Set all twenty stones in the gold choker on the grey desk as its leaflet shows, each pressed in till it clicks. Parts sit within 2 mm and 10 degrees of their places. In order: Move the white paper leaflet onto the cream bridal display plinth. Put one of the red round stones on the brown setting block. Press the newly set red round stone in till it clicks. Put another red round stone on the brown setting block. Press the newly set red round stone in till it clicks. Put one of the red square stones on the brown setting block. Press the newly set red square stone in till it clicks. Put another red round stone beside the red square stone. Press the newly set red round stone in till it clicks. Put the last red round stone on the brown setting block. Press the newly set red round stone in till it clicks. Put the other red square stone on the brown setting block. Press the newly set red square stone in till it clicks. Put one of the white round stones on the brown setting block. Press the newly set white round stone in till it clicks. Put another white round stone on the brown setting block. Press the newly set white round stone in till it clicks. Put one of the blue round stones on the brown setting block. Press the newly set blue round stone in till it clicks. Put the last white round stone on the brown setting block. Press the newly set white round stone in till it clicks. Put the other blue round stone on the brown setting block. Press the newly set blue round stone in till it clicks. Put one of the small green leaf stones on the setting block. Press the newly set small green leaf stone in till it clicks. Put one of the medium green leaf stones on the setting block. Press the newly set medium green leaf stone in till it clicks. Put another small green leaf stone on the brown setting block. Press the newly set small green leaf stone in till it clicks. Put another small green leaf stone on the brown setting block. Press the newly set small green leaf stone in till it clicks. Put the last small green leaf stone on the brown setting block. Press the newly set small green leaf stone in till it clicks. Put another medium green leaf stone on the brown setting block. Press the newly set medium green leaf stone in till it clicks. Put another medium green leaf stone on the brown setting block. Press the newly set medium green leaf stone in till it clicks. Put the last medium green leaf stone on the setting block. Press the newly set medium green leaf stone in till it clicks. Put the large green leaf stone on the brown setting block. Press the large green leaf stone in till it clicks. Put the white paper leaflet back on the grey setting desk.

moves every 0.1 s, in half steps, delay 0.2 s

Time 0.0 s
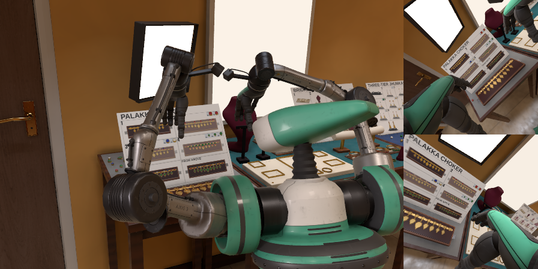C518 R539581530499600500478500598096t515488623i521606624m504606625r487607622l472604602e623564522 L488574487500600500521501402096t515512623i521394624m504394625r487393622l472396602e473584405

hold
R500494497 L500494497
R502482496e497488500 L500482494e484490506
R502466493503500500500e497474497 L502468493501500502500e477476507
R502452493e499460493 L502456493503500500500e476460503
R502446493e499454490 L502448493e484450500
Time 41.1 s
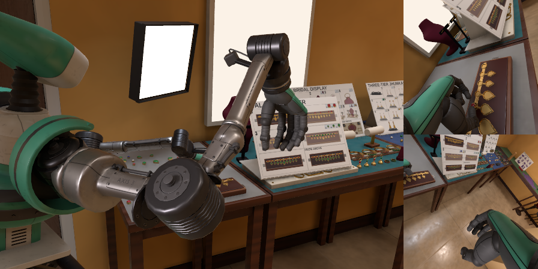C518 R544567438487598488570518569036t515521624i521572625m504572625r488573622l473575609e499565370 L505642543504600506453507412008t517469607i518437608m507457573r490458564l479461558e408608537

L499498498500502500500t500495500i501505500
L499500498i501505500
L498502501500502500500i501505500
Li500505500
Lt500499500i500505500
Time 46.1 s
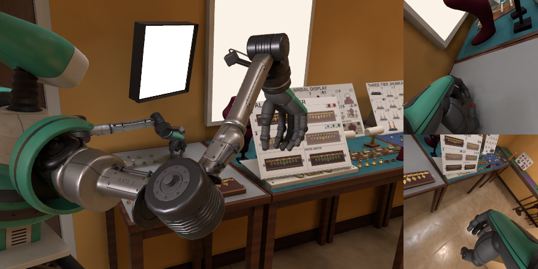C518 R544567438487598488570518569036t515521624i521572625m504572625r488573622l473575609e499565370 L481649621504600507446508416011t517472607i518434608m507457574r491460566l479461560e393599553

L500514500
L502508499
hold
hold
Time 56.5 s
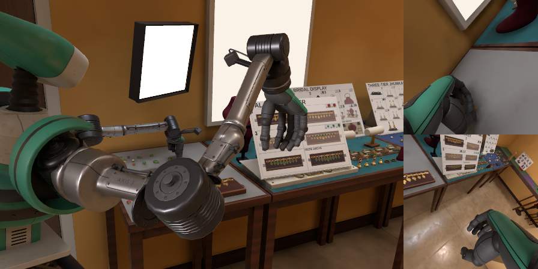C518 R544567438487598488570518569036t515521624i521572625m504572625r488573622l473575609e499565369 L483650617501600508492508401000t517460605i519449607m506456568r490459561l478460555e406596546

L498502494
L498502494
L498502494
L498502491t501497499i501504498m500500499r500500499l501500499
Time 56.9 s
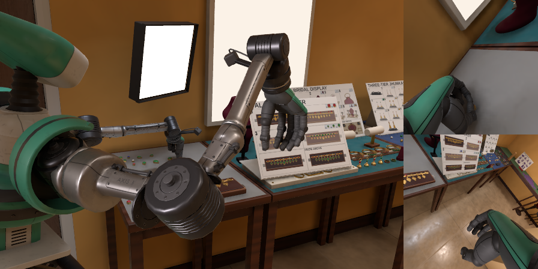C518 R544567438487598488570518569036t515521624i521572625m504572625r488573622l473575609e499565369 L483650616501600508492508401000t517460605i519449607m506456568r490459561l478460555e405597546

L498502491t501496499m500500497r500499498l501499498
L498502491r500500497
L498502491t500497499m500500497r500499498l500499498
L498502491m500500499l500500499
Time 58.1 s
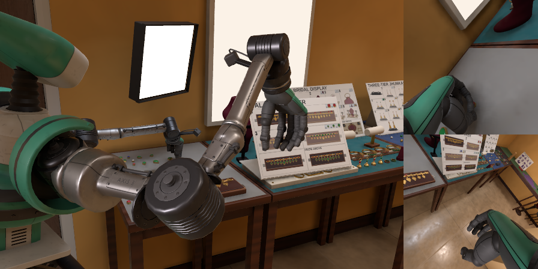C518 R544567438487598488570518569036t515521624i521572625m504572625r488573622l473575609e499565369 L482649612501600508492508401000t517460606i519450607m506455563r490457557l478459552e401600548

hold
hold
hold
L503504500501500502500
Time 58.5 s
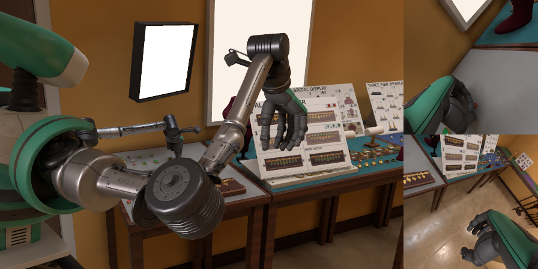C518 R544567438487598488570518569036t515521624i521572625m504572625r488573622l473575609e499565369 L482648612501600508492508401000t517460606i519450607m506455563r490457556l478459551e401600548

L503508500t500499499i500499499m500500502r500501502l501500501
L503508500t500507501i499490500m500501503r501503504l501501503
L500504500t500511499i498485500m500501509r500502508l501502507
Lt500512501i498486501m500501506r500501507l500501505
Lm500500503l500501503
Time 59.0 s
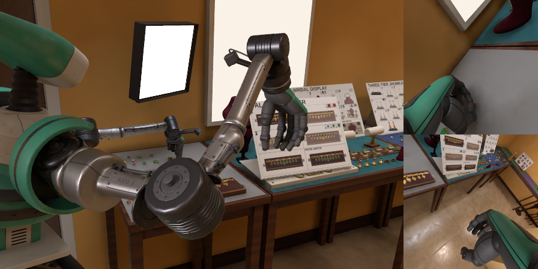C518 R544567438487598488570518569036t515521624i521572625m504572625r488573622l473575609e499565369 L483649612500600508492508401000t517461606i519447607m506455564r490459558l478459552e403599547

L498500501t500503501i500498500m500500502r500500502l500500502
L498508501500498500500m500500504r500500502
L498514501r500500501l500500502
L500516500
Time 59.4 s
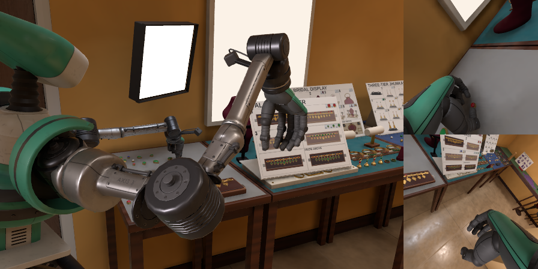C518 R544567438487598488570518569036t515521624i521572625m504572625r488573622l473575609e499565369 L483649612500600508492508401013t517473607i517433608m506456571r490460565l478461558e403599547

L500514500
hold
hold
L500500500499500498500
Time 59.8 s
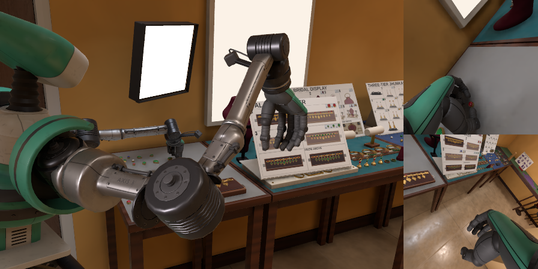C518 R544567438487598488570518569036t515521624i521572625m504572625r488573622l473575609e499565369 L483652613500600508493508401013t517473607i518434608m506456574r490460566l478461559e404600546

hold
Lt500497500i500503500
Lt500495500i500505500
hold
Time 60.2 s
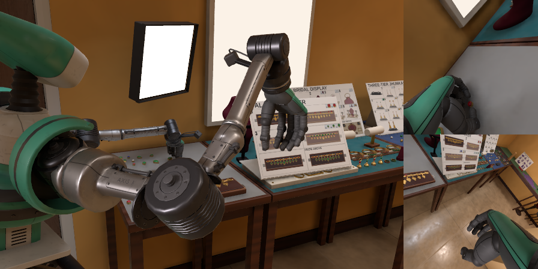C518 R544567438487598488570518569036t515521624i521572625m504572625r488573622l473575609e499565369 L483652612501600507493507401013t517473607i518434608m506456574r490460566l478461559e403600546

Li500505500
Lt500498500i500505500
Li500505500
Lt500498500i501505500
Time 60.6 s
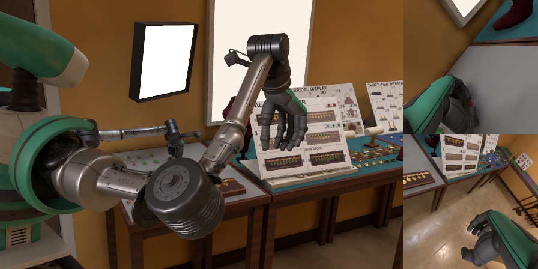C518 R544567438487598488570518569036t515521624i521572625m504572625r488573622l473575609e499565369 L483652612501600507493507401006t517468607i518439608m506456574r490460566l478461559e403600546

Lt500497500i501505500
Lt500500499i500501499l501500500
Lt501498498i501503498m500500498r500500498l501500499
L500498500t501496497i501504497m500500497r500500497l501500497
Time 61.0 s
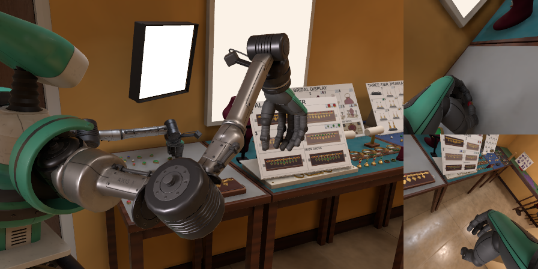C518 R544567438487598488570518569036t515521624i521572625m504572625r488573622l473575609e499565369 L483652613501600507493508401001t517466607i519443609m506456574r490460566l478461559e403600546

L500486500t501496498m500500497
L500474497t500495498i500505498m500500497r500500497l501500497
L501472484500502500500m500500497r500500497
L501476469500504500500m500500497l500500498
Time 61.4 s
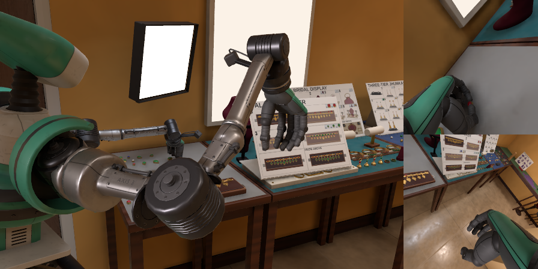C518 R544567438487598488570518569036t515521624i521572625m504572625r488573622l473575609e499565369 L483652613501600507493507401001t518466606i519444608m506456572r490460564l479461557e403600546

L503486442500510500500i501505497m500500497r500500497l500500498
L506496417500514500500
L507498398501518502500m500500497r500499497l500499498
L508494387498520501500e473526501
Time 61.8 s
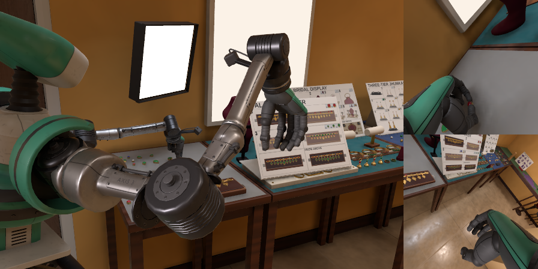C518 R544567438487598488570518569036t515521624i521572625m504572625r488573622l473575609e499565369 L484647604502600508488508401001t517466606i518444608m506456567r490460560l479461554e397604548

L509488381498520501500m500500497r500499498l500499498e482520499
L509482381498520501500e491516495
L509478381498520501500e498516491
L509476381498520501500m500499499r500499499l500499499e506512488
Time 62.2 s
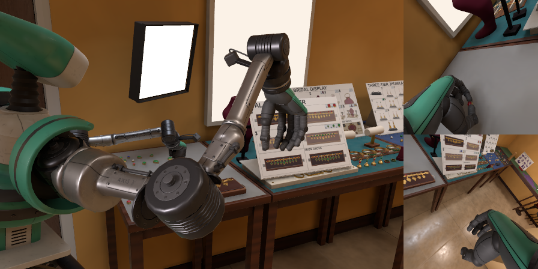C518 R544567438487598488570518569036t515521624i521572625m504572625r488573622l473575609e499565369 L486645584503600508477508403001t517466606i518444608m506456565r490459558l479459552e393608548

L509486381498520501500
L510494383498520501500
L509502389498520501500r499499499
L508504400498518501500
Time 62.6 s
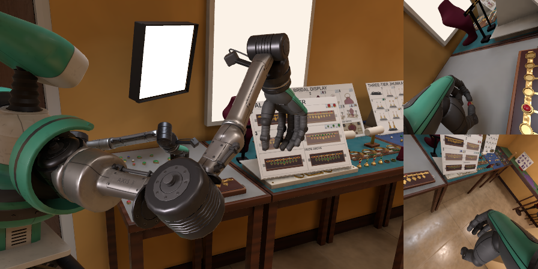C518 R544566438487598488570518569036t515521624i521572625m504572625r488573622l473575609e499565369 L489641560504600508464508407002t517466606i518444608m506455563r490458556l478459551e394611546

L506506427498514501500
L503504455500508500500
L501502479
hold
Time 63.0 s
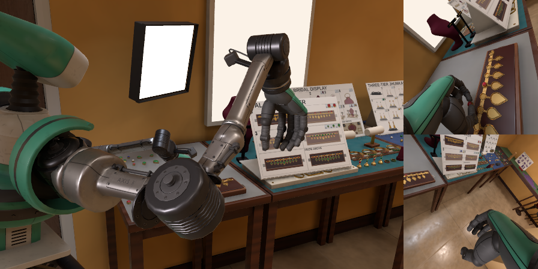C518 R544567438487598488570518569036t515521624i521572625m504572625r488573622l473575609e499565369 L491642539504600507452508413002t517466606i518444608m506455563r490458556l478458551e397615540

hold
hold
L501506502
L501512502498500501500
L500514500
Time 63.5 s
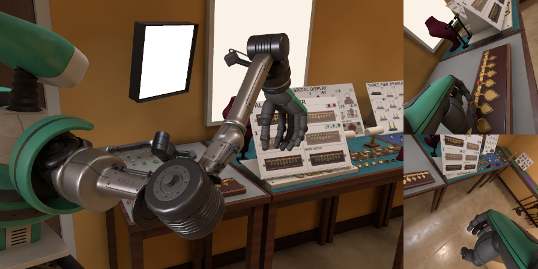C518 R544567438487598488570518569036t515521624i521572625m504572625r488573622l473575609e499565369 L491642537504600507451508413002t517466606i518444608m506455563r490458556l478458551e398615540

L500510500e498498504
L500506500
hold
hold
